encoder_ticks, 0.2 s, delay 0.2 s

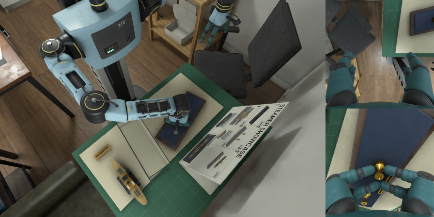R joints 85 10 -99 69 94 -77 -158, 510 6 859, -6 9 -99, -81 -59 0, 14, tips 18 -16 108, 19 15 108, -19 6 108, -19 -6 108. L joints 148 81 -126 115 107 -106 124, 378 366 1084, 0 0 -100, 0 -100 0, 112, tips 19 66 131, 19 -66 131, -19 -66 131, -19 66 131. Torso joints 677. Base. Camera 702 -278 1687, -32 30 -90, 69 72 0
3015,2161,925,2830,3120,1176,252,14,18,-16,108,19,15,108,-19,6,108,-19,-6,108,3735,2968,615,3356,3265,840,3456,112,19,66,131,19,-66,131,-19,-66,131,-19,66,131,677,0,0,2048

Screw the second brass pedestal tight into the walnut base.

3024,2163,901,2842,3081,1233,912,0,19,-11,106,19,8,105,-19,1,105,-19,-1,105,3731,2971,612,3360,3260,845,3456,112,19,66,131,19,-66,131,-19,-66,131,-19,66,131,680,0,0,2048
